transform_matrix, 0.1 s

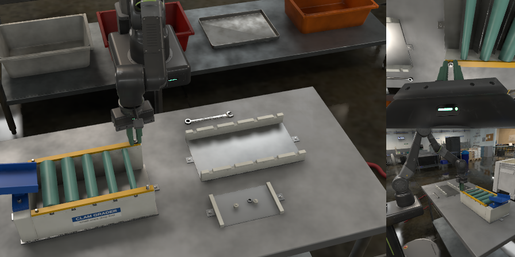R 530 -147 130, 0 0 -100, 11 -99 0, 12. Base. Camera 1532 -278 1167, -68 21 -70, 28 96 2
matrix: 0.994 0.108 0.002 0.530 0.108 -0.994 0.000 -0.147 0.002 0.000 -1.000 0.130; gripper: 0.012
base: 0.000 0.000 0.000

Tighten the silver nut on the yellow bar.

matrix: 0.994 0.108 0.001 0.530 0.108 -0.994 0.000 -0.147 0.001 0.000 -1.000 0.132; gripper: 0.026
